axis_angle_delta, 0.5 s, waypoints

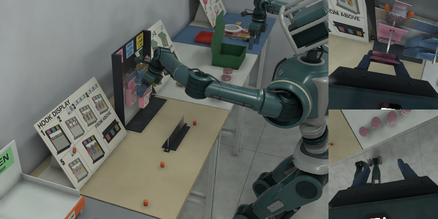R 364 -314 305, 6 0 -100, 0 -100 0, 79. L 669 204 194, 42 8 -91, 18 -98 -1, 57. Base. Camera -234 1511 1056, 44 -73 -52, -85 -52 1

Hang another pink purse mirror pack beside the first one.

right position: 0.0 0.0 0.0
left position: 0.6 -0.1 -0.2; rotation: -0.63 -0.38 -0.68 0.7; gripper: 5.1
